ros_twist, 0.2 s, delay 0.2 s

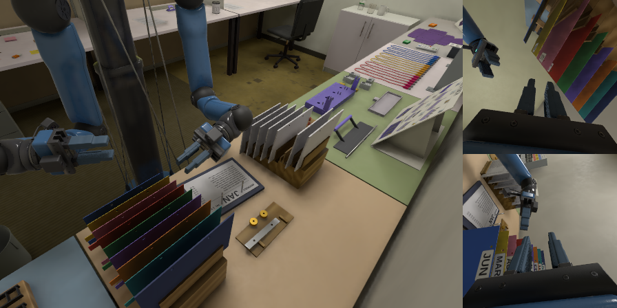R 386 -266 270, 54 84 0, 0 0 100, 32. L 493 -130 209, 10 -99 -13, 91 14 -38, 20. Base. Camera 869 -364 656, -50 53 -68, 70 72 5

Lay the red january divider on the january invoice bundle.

right_twist: {linear: {x: 0.000, y: 0.000, z: 0.000}, angular: {x: 0.00, y: 0.00, z: 0.00}}
right_gripper: {position: 0.032}
left_twist: {linear: {x: 0.066, y: 0.001, z: -0.046}, angular: {x: 0.22, y: -0.59, z: -0.27}}
left_gripper: {position: 0.020}
cmd_vel: {linear: {x: 0.000, y: 0.000}, angular: {z: 0.00}}
